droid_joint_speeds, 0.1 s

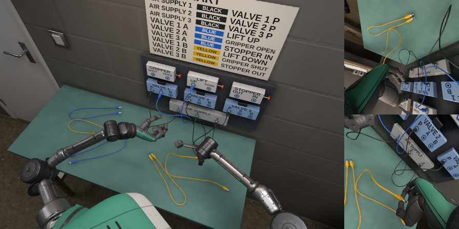R joints 131 40 -108 106 91 -74 58, 519 -96 155, -23 -6 -97, 97 11 -24, 1, tips 18 35 106, 18 57 108, 6 46 62, -10 42 56, -22 42 51. L joints 83 62 -53 119 87 -49 -134, 578 104 269, 89 -46 3, 24 54 81, 29, tips 15 -25 124, 24 -69 125, 6 -68 125, -10 -40 66, -22 -39 60. Torso joints 179. Base. Camera 50 -138 1104, 56 20 -80, 34 -94 -1

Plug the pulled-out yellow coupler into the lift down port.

[-0.15, 0.03, 0.22, -0.36, 0.36, 0.05, -1.07, 1.00, 0.000, 0.000, 0.000, 0.000, 0.000, 0.000, 0.000, 0.000, 0.000, 0.000, 0.000, 0.000, 0.000, 0.000, 0.000, 0.04, -0.14, -0.07, 0.13, -0.29, -0.02, 0.33, 0.70, 0.000, 0.000, 0.000, 0.000, 0.000, 0.000, 0.000, 0.000, 0.000, 0.000, 0.000, 0.000, 0.000, 0.000, 0.000, 0.000, 0.000, 0.000, 0.00]
